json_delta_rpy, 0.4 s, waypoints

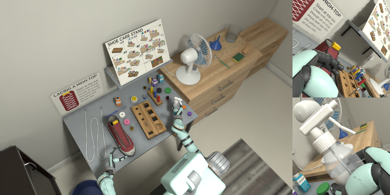R 555 -425 124, 95 -10 -29, -9 -99 6, 9, tips 12 29 101, 17 58 104, 3 43 102. L 461 85 203, -4 -100 0, -99 4 11, 62, tips 13 -2 105, 18 -76 105, 3 -77 105. Base. Camera 27 286 1505, 42 -35 -83, -61 -79 3

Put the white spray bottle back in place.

{"right": {"position": {"x": 0.8, "y": -0.7, "z": -29.2}, "rotation": {"roll": -0.8, "pitch": -9.3, "yaw": -2.4}, "grip": 0.01, "thumb": {"thumb_x": 1.6, "thumb_y": 18.8, "thumb_z": -7.1}, "index": {"index_x": -0.3, "index_y": -3.4, "index_z": -0.1}, "middle": {"middle_x": 1.6, "middle_y": -10.5, "middle_z": -5.2}}, "left": {"position": {"x": -0.5, "y": 0.1, "z": 0.2}, "thumb": {"thumb_x": 0.1, "thumb_y": 0.3, "thumb_z": 0.1}, "index": {"index_x": 0.4, "index_y": -0.5, "index_z": 0.1}, "middle": {"middle_x": 0.0, "middle_y": 0.2, "middle_z": 0.0}}, "base": {"forward": 0.2, "left": 0.1, "turn_left": 0.0}}
